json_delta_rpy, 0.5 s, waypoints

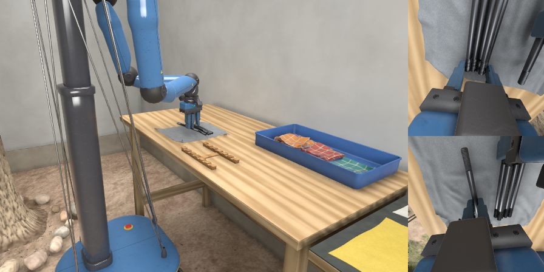R 384 -4 45, 0 5 -100, 99 15 0, 11. L 461 94 17, 0 -6 -100, -100 1 0, 48. Base. Camera -331 -1233 478, 52 79 -32, 84 -54 1

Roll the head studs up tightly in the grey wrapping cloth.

{"right": {"position": {"x": 47.6, "y": 1.7, "z": 1.7}, "rotation": {"roll": 0.1, "pitch": 0.1, "yaw": -4.5}, "grip": 0.06}, "left": {"position": {"x": -0.1, "y": -0.1, "z": -0.1}, "grip": 0.51}, "base": {"forward": -0.1, "left": 0.0, "turn_left": 0.0}}
